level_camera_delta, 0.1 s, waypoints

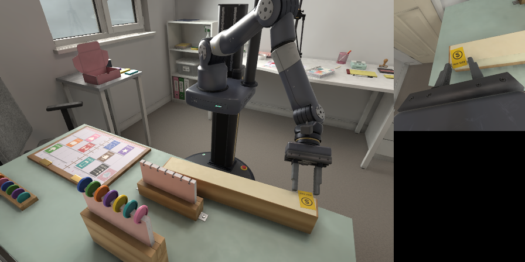R 288 432 394, -23 57 -79, -96 0 29, 42. Base. Camera 1293, -1 53 85, 100 1 0

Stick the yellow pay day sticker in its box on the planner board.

R501507500 B500499500
